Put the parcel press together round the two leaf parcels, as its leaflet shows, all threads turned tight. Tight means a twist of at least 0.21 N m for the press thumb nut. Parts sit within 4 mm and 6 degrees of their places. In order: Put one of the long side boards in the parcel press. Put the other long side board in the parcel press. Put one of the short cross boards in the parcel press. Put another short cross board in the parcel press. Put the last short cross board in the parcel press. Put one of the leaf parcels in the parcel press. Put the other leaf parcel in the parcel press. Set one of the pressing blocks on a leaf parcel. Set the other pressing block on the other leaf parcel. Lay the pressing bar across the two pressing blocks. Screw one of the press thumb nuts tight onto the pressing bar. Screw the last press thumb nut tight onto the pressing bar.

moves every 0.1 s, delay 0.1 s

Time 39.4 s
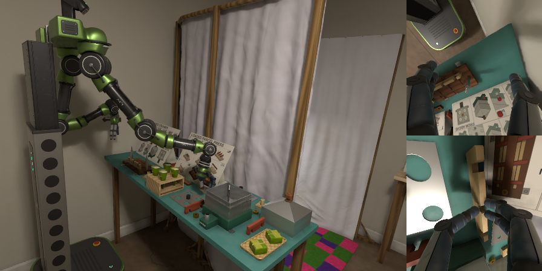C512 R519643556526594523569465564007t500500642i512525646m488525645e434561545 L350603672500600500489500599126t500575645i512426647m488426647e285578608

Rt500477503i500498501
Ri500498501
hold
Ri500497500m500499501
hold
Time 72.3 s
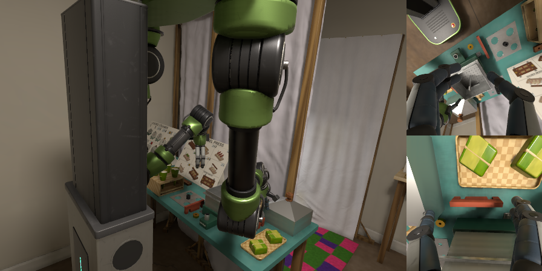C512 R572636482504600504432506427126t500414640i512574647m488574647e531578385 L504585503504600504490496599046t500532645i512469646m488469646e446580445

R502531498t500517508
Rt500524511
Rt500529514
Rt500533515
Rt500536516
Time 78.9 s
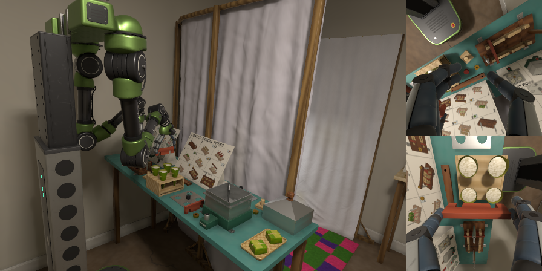C512 R450596589500600500431500428118t500437646i512574647m488569646e430578499 L406586616504600504489497599046t500532645i512469646m488469646e348580556

B500564502
B500562502
B500561501
B500559501
B500555501
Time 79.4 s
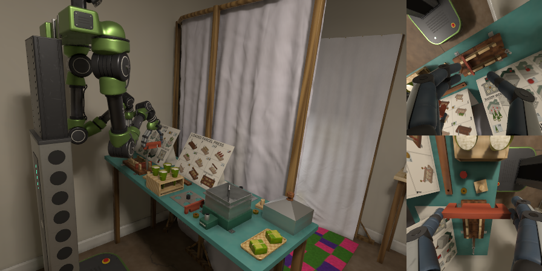C512 R427596615500600500431500428118t500437646i512574647m488569646e407578525 L383586642504600504488497599046t500532645i512469646m488469646e325580582

B500552501
B500549501
B500546501
B500542500
B500539500
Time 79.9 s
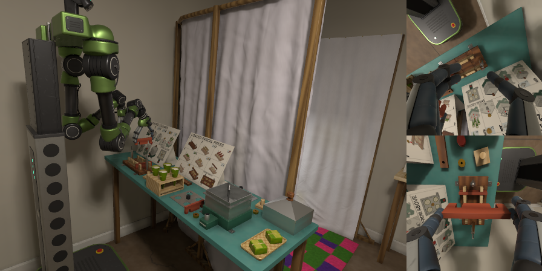C512 R409596635500600500431500427118t500437646i512574647m488569646e390578545 L365586662504600504488497599046t500532645i512469646m488469646e308580601

B500535501
B500531501
B500526500
B500522500
B500517501
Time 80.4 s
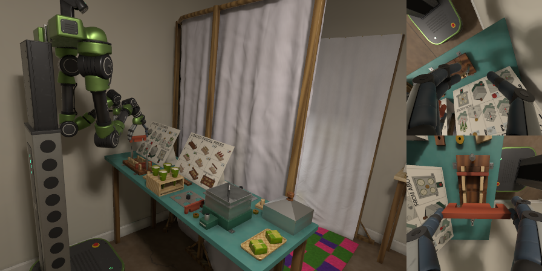C512 R398596647500600500431500427118t500437646i512574647m488569646e379578557 L354586674504600504488497599046t500532645i512469646m488469646e297580613

B500513501
B500508500
B500504500
hold
hold
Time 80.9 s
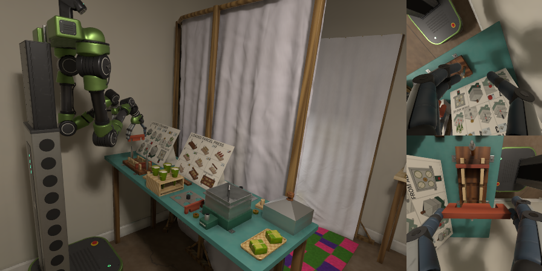C512 R396596650500600500431500427118t500437646i512574647m488569646e376578560 L351586677504600504487497599046t500532645i512469646m488469646e294580616

hold
hold
hold
R501511499
R504525498
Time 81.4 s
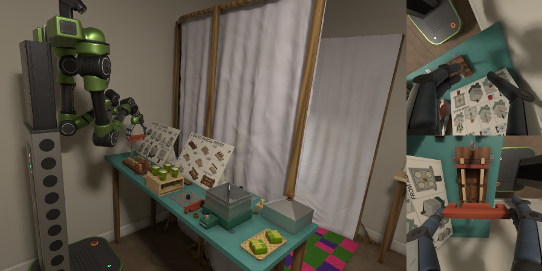C512 R396596650500600500431500427118t500437646i512574647m488569646e376578560 L351586677504600504487497599046t500532645i512469646m488469646e294580616

R508545497499501500500
R510558496
R510564496499501501500
R509561496500501501500
R506550497
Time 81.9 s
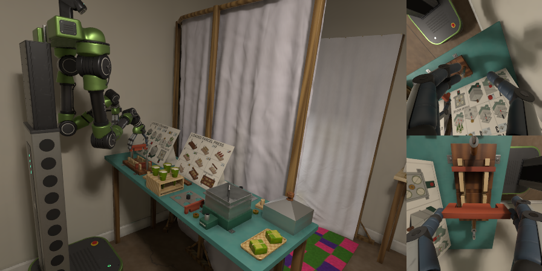C512 R399618649499600499431499428118t500437646i512574647m488569646e376579553 L351586677504600504487497599046t500532645i512469646m488469646e294580616

R503538497
R501522498
hold
hold
R500501499
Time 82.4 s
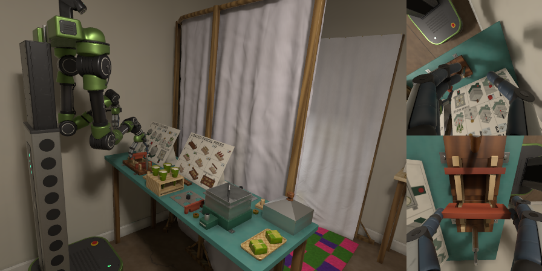C512 R400628649499600499430499428118t500437646i512574647m488569646e376580551 L351586677504600504487497599046t500532645i512469646m488469646e294580616

hold
hold
hold
R500504499501499499500
R500510499501499498500
R500515499
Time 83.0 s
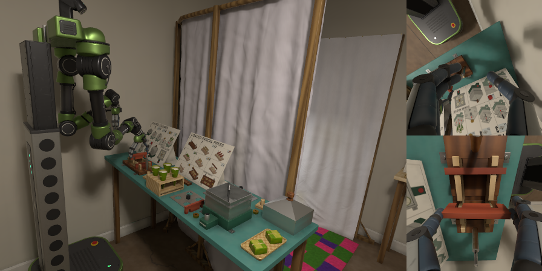C512 R400629649500600500431499428118t500437646i512574647m488569646e376580551 L351586677504600504487497599046t500532645i512469646m488469646e294580616

R500516500
R500516499
R500515500
R500514499
R500513499
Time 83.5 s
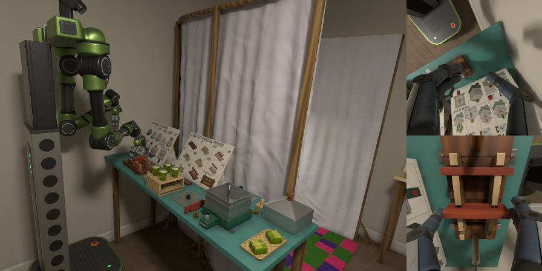C512 R401635649501600500431500428118t500437646i512574647m488569646e376580551 L351586677504600504487497599046t500532645i512469646m488469646e294580616

R500511499
R500509499
R500507499
R500506499
R500504499
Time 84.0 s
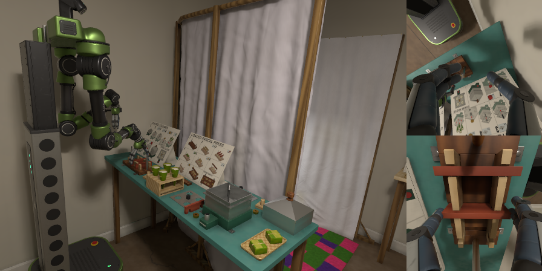C512 R401640649501600500431500428118t500437646i512574647m488569646e376580551 L351586677504600504487497599046t500532645i512469646m488469646e294580616

hold
R499501499
hold
hold
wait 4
Rt500498500m500492502 Lt500509500i500491500m500491500
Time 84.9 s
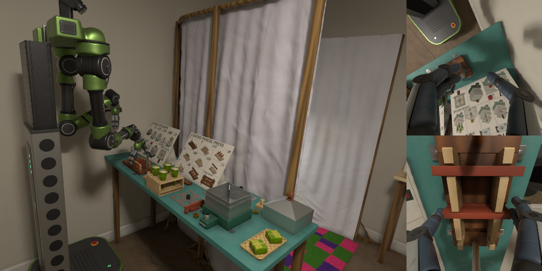C512 R401640649501600500431501428118t500437646i512574647m488569646e376580551 L351586677504600504487497599046t500532645i512469646m488469646e294580616

R500500499t500501500m500500501 L500498499t500518500i500483500m500483500
R500499499t500499500m500502500 Lt500525500i500476500m500476500
Rt500499500m500503500 L500497499t500526500i500476500m500476500
R499498499t500497500m500503500 Lt500528500i500472500m500472500
R499496499t500491500m500503500 L500498498t500519500
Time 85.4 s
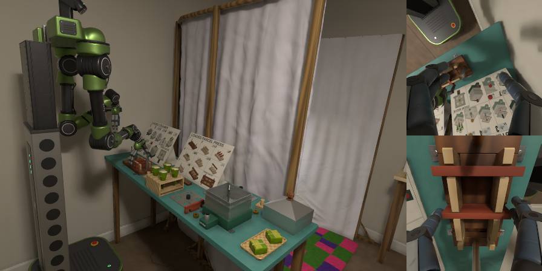C512 R401640649501600500431500428122t500434646i512574647m488573646e376580551 L351585677504600504487497599109t500564646i512438647m488438647e294580617

R499486499t500493500 L504502494500503500500
R501475497500501500500t500494500m500500501 L510507489500505500500
R506464489500505500500 L519512481500510501500t500501500i500499500m500499500
R512457478500510500500 L527515474500513501500
R519453464501516499500t500499500 L535517468500517501500
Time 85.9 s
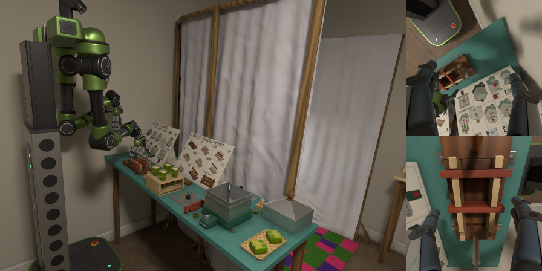C512 R402630646501600500428501431126t500425646i512574647m488574647e376580549 L356588672503600503496497600126t500575646i512426647m488426647e293580616

R525453453501521499500 L540519463500519501500
R530454444501525499500 L543521459499521501500
R532456440501527500500 L545521458499522501500
R534458437501529499500 L546522457499523501500
R534459436500529499500 L546522457499523501500
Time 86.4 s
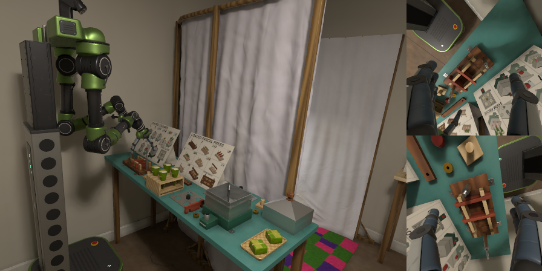C512 R413612625502600502409503458126t500425646i512574647m488574647e374580537 L373597656501600503525497597126t500575646i512426647m488426647e293580619

R534459436500529499500 L546522457499523501500
R534459436501529500500 L546522458498522500500
R534460437501529500500 L544521460498521500500
R533461438501529499500 L541520462498520500500
R530464443500526499500 L535517466499518500500
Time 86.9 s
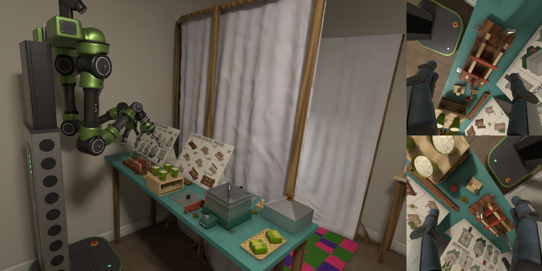C512 R427596600503600504400503497126t500425646i512574647m488574647e370580530 L391606639500600501553499585126t500575646i512426647m488426647e301580621

R526468451500522499500 L530514472499515500500
R520475461500518500500 L523511478499512500500
R515481471500514500500 L517508484499509499500
R509488482 L510505490
R504494491499504499500
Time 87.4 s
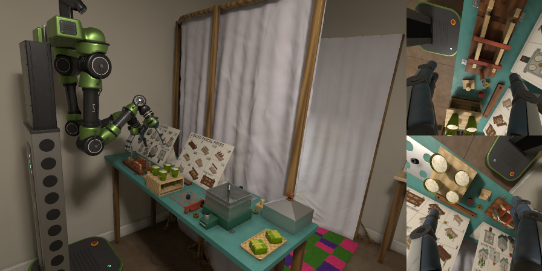C512 R435586584504600504402503522126t500425646i512574647m488574647e369580533 L400610631500600500566500575126t500575646i512426647m488426647e307580621

hold
hold
hold
hold
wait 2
R498500500
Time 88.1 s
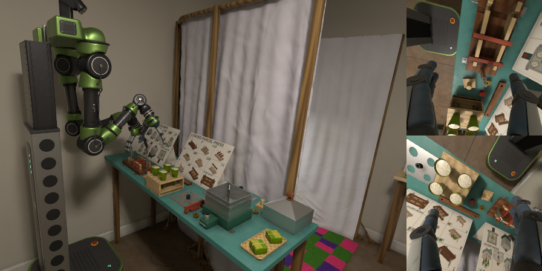C512 R435586583504600503403504523126t500425646i512574647m488574647e369580533 L401611630500600500567500575126t500575646i512426647m488426647e307580621

hold
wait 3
B500497500
B500491500
B500484500
B500478500
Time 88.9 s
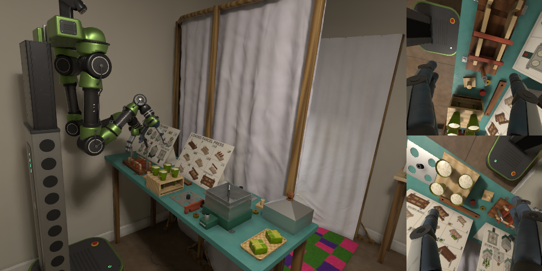C512 R437585582505600503403504523126t500425646i512574647m488574647e371580530 L403611628501600500567500575126t500575646i512426647m488426647e309580618

B500471499
L501499497 B500465499
B500460499
B500456499
B501451499
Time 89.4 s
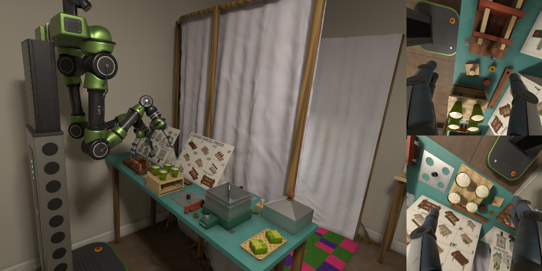C512 R451586566505600503403504523126t500425646i512574647m488574647e385580515 L417611612500600500567500574126t500575646i512426647m488426647e323580603

B501446500
B500443500
B500440499
B500437498
B500434499
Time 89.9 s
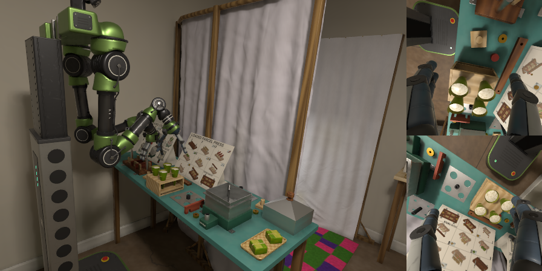C512 R472586542505600503403504523126t500425646i512574647m488574647e406580491 L439611588500600500567500574126t500575646i512426647m488426647e344580580

B500433499
B501432499
B501432499
B500433499
R499499500 B500434499
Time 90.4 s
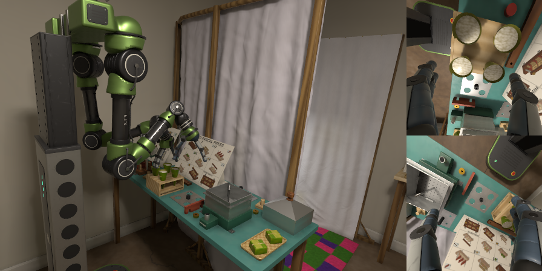C512 R498586513504600503403504524126t500425646i512574647m488574647e431580463 L464611560500600500567500574126t500575646i512426647m488426647e370580552

B500436499
B500438499
B500441499
B500445499
B500449499
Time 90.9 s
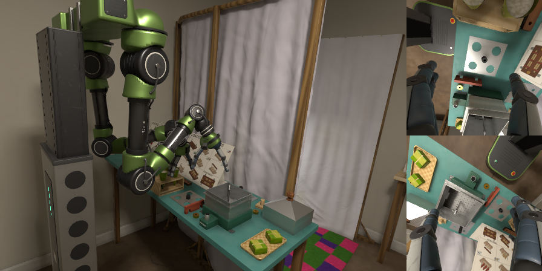C512 R520586487504600503403504524126t500425646i512574647m488574647e453580438 L487611534500600500568500574126t500575646i512426647m488426647e392580527

B500453499
B500458499
B500463499
B501469500
B501475500
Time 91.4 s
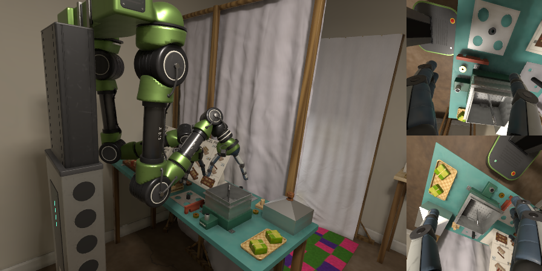C512 R535586470504600503403504524126t500425646i512574647m488574647e468580421 L501611517500600500568500573126t500575646i512426647m488426647e407580510

B500482500
B500488500
B500494500
hold
hold
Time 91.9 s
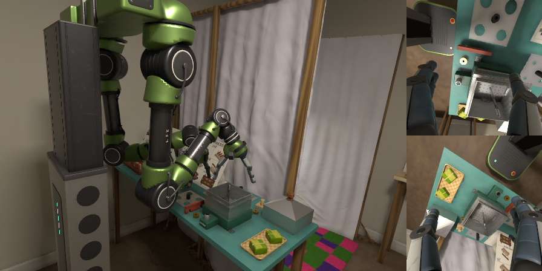C512 R539586466504600503403504524126t500425646i512574647m488574647e472580417 L505611513500600500568500573126t500575646i512426647m488426647e410580506

hold
hold
hold
L498512500
L496526502
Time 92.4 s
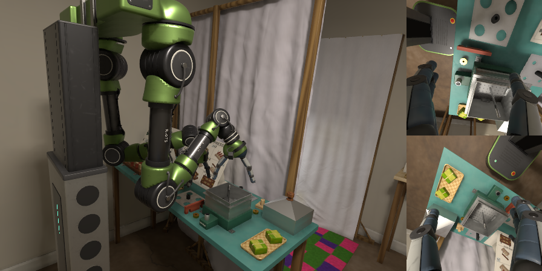C512 R539586466504600503403504524126t500425646i512574647m488574647e472580417 L505611513500600500568500573126t500575646i512426647m488426647e410580506

L494542504499500501500
L494551505
L495548504499501501500
L496539503
L498524501
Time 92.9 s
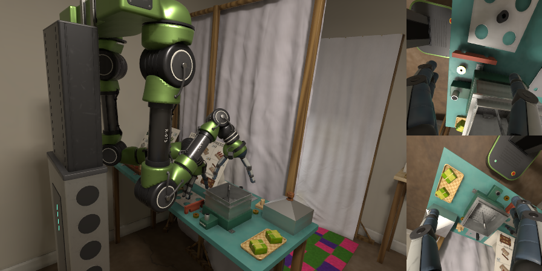C512 R539586467505600503403504524126t500425646i512574647m488574647e472580417 L504629515499600499568502573126t500575646i512426647m488426647e406580506

hold
hold
hold
hold
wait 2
L498509500
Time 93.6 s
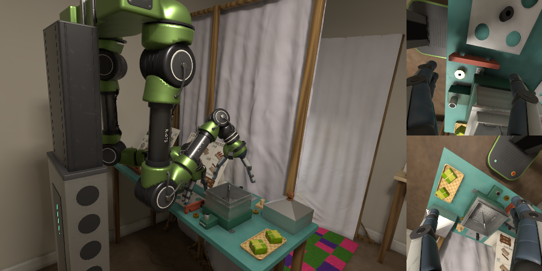C512 R539586466505600503403504524126t500425646i512574647m488574647e472580417 L503632515499600499568501573126t500575646i512426647m488426647e406580506

L497518499
L497526499
L498528499
L499526500
L499521500
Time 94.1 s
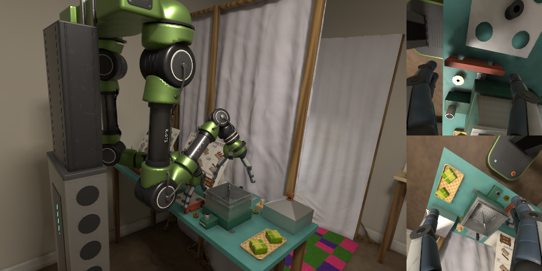C512 R539586466505600503403504524126t500425646i512574647m488574647e472580417 L503641515499600499568502573126t500575646i512426647m488426647e405580506

L499513500
hold
hold
hold
hold
Lt500500498i500501499
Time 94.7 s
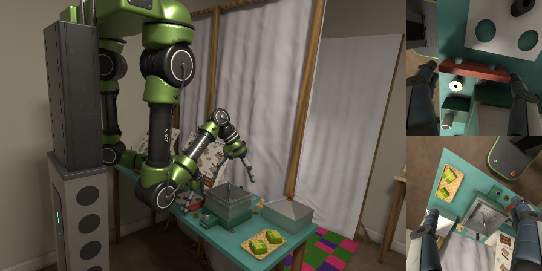C512 R539586466505600503403504524126t500425646i512574647m488574647e472580417 L503645515499600499568501573126t500575646i512426647m488426647e406580506

Li500509502
Lt500499499i500509503
Lt500493501i500511503
Lt500492501i500509501
Li500506501
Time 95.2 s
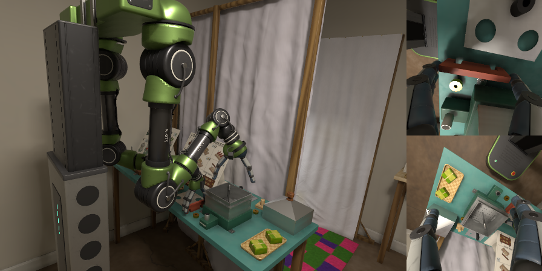C512 R539586466505600503403504524126t500425646i512574647m488574647e472580417 L503645515499600499568501573123t500571645i512436649m488426647e406580506

Lt500492501i500507501
Lt500490502i500511502
Lt500488502i500512502
Lt500487503
hold
Lt500489504
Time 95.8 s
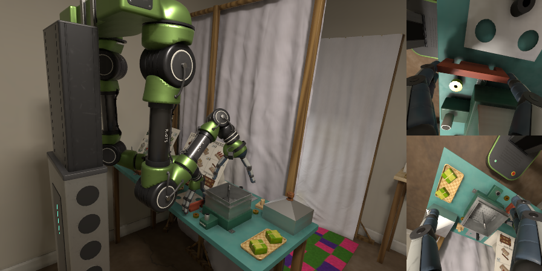C512 R539586466505600503403504524126t500425646i512574647m488574647e472580417 L503645515499600499568501573119t500565645i512433647m488426647e406580506

hold
hold
L499489500
L498476501
L494460510
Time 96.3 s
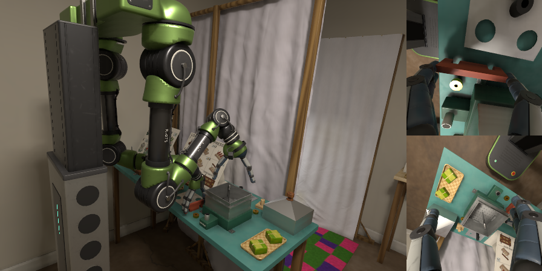C512 R539586466504600503403504524126t500425646i512574647m488574647e472580417 L503642515499600499568501573119t500565647i512432647m488426647e405580506

L489448521
L483443533500501500500
L479442543
L475444549501501500500
L474447551
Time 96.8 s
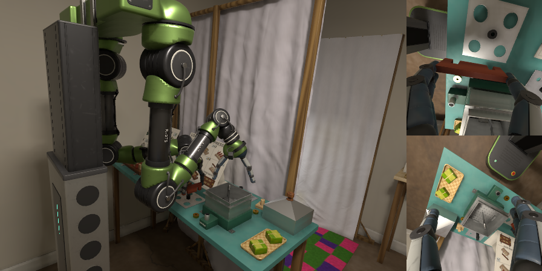C512 R539586466504600503403504524126t500425646i512574647m488574647e472580417 L497620528499600499569501572119t500565647i512432647m488426647e401580506

L476453547501501499500
L478460541
L483469533
L487476525
L492485515
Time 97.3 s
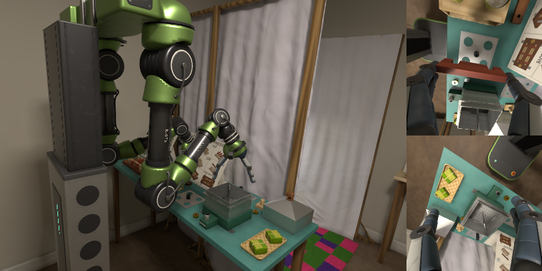C512 R539586466505600503403504524126t500425646i512574647m488574647e472580417 L490605545501600499570500572119t500565647i512432647m488426647e402580505

hold
hold
L499499500501500500500
hold
hold
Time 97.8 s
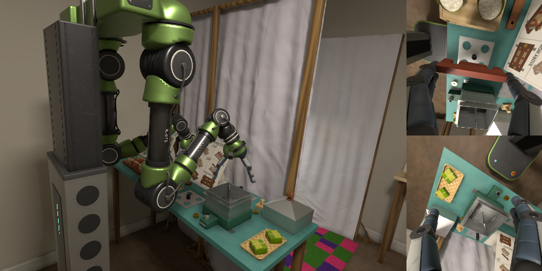C512 R539586466505600503403504524126t500425646i512574647m488574647e472580417 L489603547500600500570500572119t500565647i512432647m488426647e402580505

B500502500
B500507500
B500513500
B500521500
B500528500
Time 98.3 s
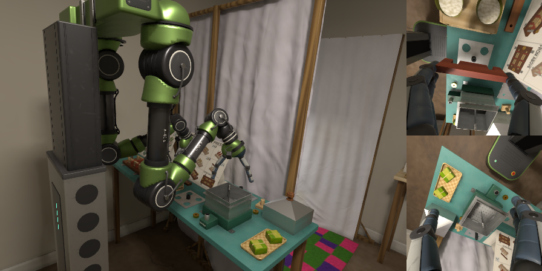C512 R536586470504600503403503524126t500425646i512574647m488574647e468580421 L486603550500600500570500572119t500565647i512432647m488426647e398580509

B500535500
B500541500
B500546500
B500551500
B500556500
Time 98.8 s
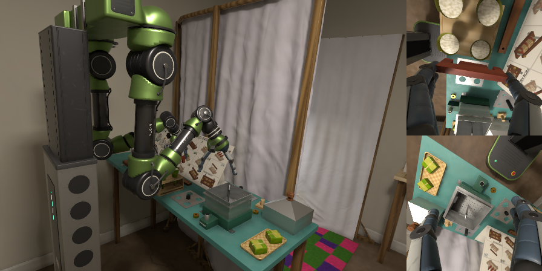C512 R520586488504600503403504524126t500425646i512574647m488574647e453580439 L470603568500600500570500572119t500565647i512432647m488426647e383580527

B500560500
B500563500
B500566499
B500569499
B500570500
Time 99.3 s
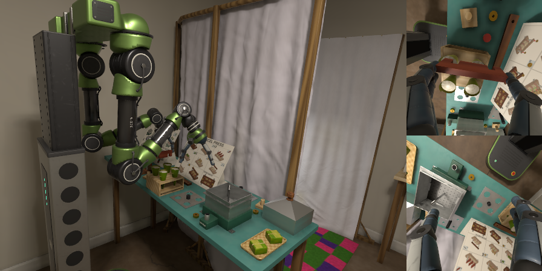C512 R496586515504600503403504525126t500425646i512574647m488574647e429580465 L447603595500600500570500572119t500565647i512432647m488426647e360580554

B500570500
B500569500
B500569500
B500567500
B500565500
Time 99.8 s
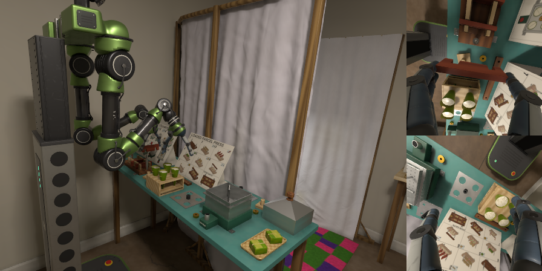C512 R471586544505600503403504525126t500425646i512574647m488574647e404580494 L422603624500600500570500572119t500565647i512432647m488426647e335580583

B500561500
B500557500
B500553500
B500549500
L500499498 B500543500
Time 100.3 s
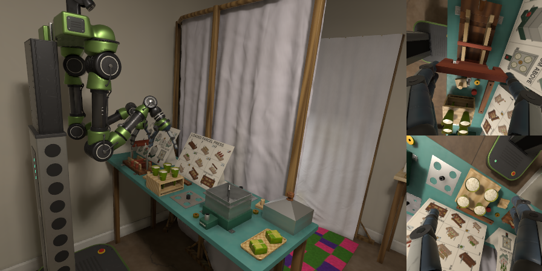C512 R451585567505600503403504524126t500425646i512574647m488574647e384580517 L401603648501600500570500572119t500565647i512432647m488426647e314580606

B500536500
B500530500
B500524500
B500516500
B500509500
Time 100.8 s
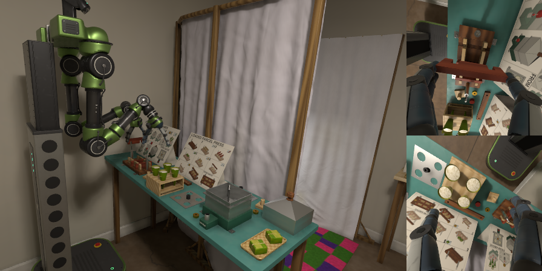C512 R440585579505600503403504524126t500425646i512574647m488574647e374580529 L391603660501600500570500572119t500565647i512432647m488426647e304580617

hold
hold
hold
hold
hold
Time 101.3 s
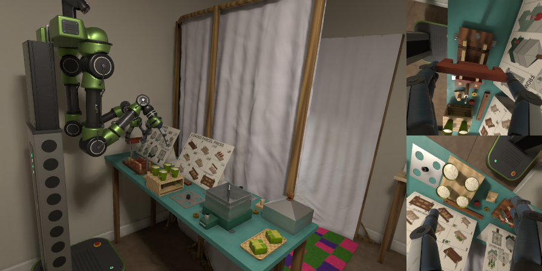C512 R441586579504600503403504524126t500425646i512574647m488574647e373580530 L391603659500600500570500572119t500565647i512432647m488426647e304580618

hold
L497514502
L496530503
L494549506499500501500
L493559507
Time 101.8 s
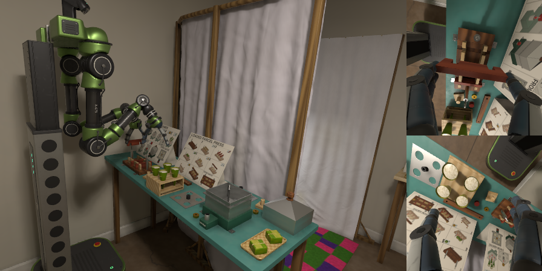C512 R440586579505600503403504524126t500425646i512574647m488574647e373580530 L390611661500600500570500572119t500565647i512432647m488426647e301580617

L493556505
L495546503
L497528501500500500500
L498514500
hold
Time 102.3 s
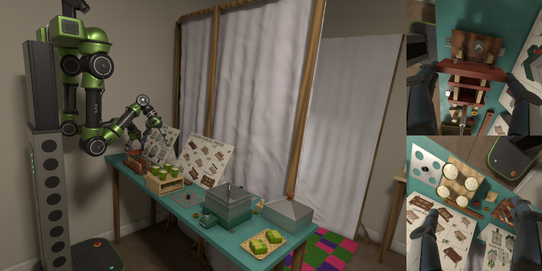C512 R440586579505600503403504524126t500425646i512574647m488574647e373580530 L388628662499600499570501572119t500565647i512432647m488426647e298580615

hold
hold
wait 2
L500505499501500499500
L500510498502499499500
L500514497
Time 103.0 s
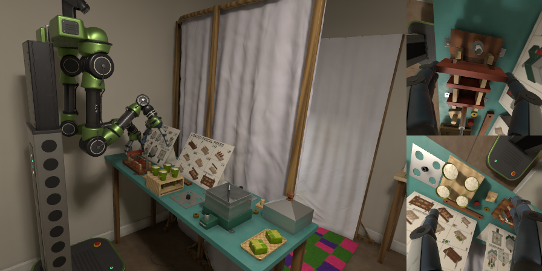C512 R440586579505600503403504524126t500425646i512574647m488574647e373580530 L389630662500600500570500572119t500565647i512432647m488426647e298580615

L499516498
L499516499501500499500
L499515499
L499513499
L499513499
